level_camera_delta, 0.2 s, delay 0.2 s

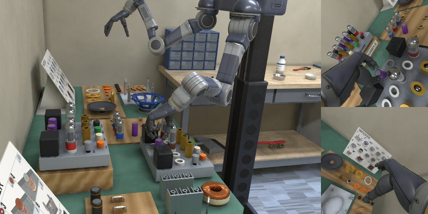R -232 220 1856, 0 100 0, -97 0 -25, 96, tips 15 -12 123, 21 106 124, 4 106 125, -13 107 122, -28 104 102. L 22 475 1065, 0 100 0, 96 0 -27, 22, tips 15 -28 124, 24 -63 126, 7 -66 125, -10 -40 66, -22 -39 59. Base. Camera 595, 2 33 95, 100 -6 0

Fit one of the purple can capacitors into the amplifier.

R500500500500500500500t500500500 L500500500500500500484t500493500i500511500m500508500r500500500l500500500 B500500500
